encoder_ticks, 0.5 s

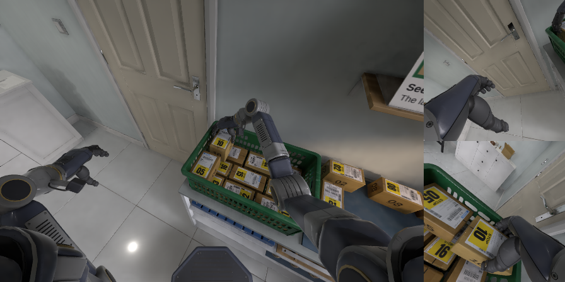R joints 3 48 -17 56 42 -79 -54, 612 -57 173, 1 0 -100, 42 91 1, 79, tips 15 1 125, 21 95 126, 4 95 126, -13 96 122, -27 92 108. L joints 92 17 -43 126 46 -92 -25, 382 381 280, 25 0 -97, -97 0 -25, 86, tips 15 3 125, 21 -98 125, 4 -97 125, -13 -98 122, -27 -97 106. Torso joints 652. Base. Head 0 50. Camera 111 1 748, 64 0 -77, 0 -100 0
2082,2595,1857,2684,2528,1147,1437,79,15,1,125,21,95,126,4,95,126,-13,96,122,-27,92,108,3091,2243,1564,3477,2569,1000,1766,86,15,3,125,21,-98,125,4,-97,125,-13,-98,122,-27,-97,106,652,0,0,2048,2048,2616

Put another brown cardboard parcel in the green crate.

2081,2580,1857,2665,2528,1177,1414,65,15,14,126,21,88,127,4,91,126,-13,94,122,-27,92,108,3091,2243,1564,3477,2569,1000,1766,85,15,3,125,21,-97,125,4,-97,125,-13,-97,121,-28,-98,105,652,0,0,2048,2048,2616
